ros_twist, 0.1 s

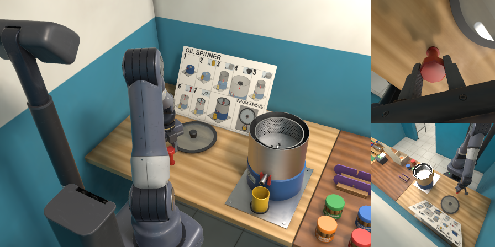R 386 168 64, 0 -1 -100, 89 -46 0, 34. Base. Camera -459 -487 1065, 64 43 -63, 51 -86 -7

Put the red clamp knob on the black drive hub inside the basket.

twist: {linear: {x: 0.010, y: -0.002, z: 0.160}, angular: {x: 0.00, y: 0.00, z: 0.00}}
gripper: {position: 0.001}
cmd_vel: {linear: {x: 0.000, y: 0.000}, angular: {z: 0.00}}
